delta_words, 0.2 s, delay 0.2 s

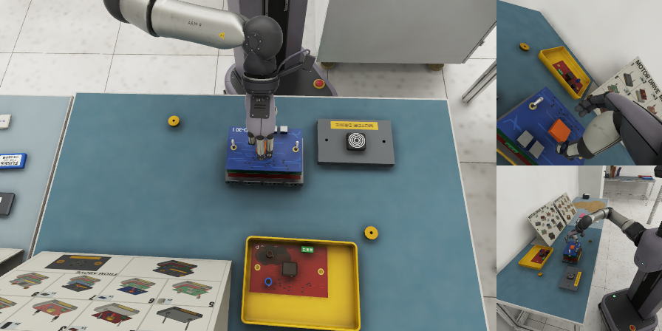R 6 638 306, 0 100 0, -8 0 -100, 53, tips 12 6 105, 19 72 105, 6 72 105, -8 34 55. Base. Camera 775, -4 93 36, 100 5 0

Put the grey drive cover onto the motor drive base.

R right 83 up 16 away 16 tipaway 0t500500500i500500500m500500500r500500500 B500500500
